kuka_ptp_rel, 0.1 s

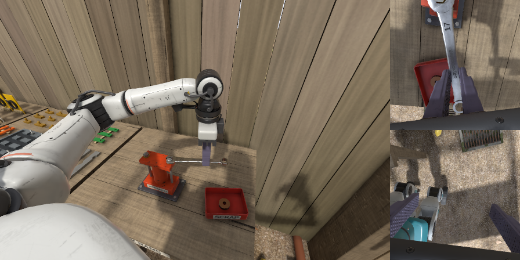R joints 128 63 -84 119 -53 115 -114, 302 -269 361, 0 0 -100, 0 -100 0, 128. L joints 81 54 -70 106 -94 103 -4, 460 273 166, 4 2 -100, 81 59 4, 16. Torso joints 379. Base. Camera 142 58 546, 64 53 -56, 64 -77 0

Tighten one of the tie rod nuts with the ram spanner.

R: PTP_REL {A1 0.04, A2 -0.02, A3 0.02, A4 0.04, A5 0.05, A6 0.00, A7 0.07}
L: PTP_REL {A1 -0.28, A2 0.78, A3 0.26, A4 2.79, A5 0.57, A6 -0.04, A7 -3.03}
L: GRIP(0.0)
